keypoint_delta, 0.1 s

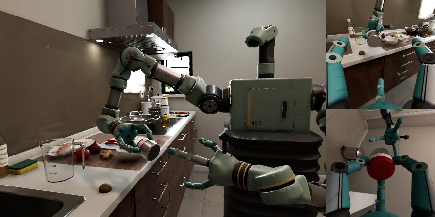R -72 209 691, 68 26 -68, -22 -82 -53, 55, tips 0 -36 146, 32 18 146, -28 17 146. L 71 218 590, -70 0 71, 61 -50 61, 142, tips 0 80 147, 70 -41 146, -70 -41 146. Camera 1216, 0 11 99, 100 2 0

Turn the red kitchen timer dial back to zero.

R454461495468547521494583517t499525491i468481484m528485487 L516499484501501500500500501t500503499i500500500m500500500
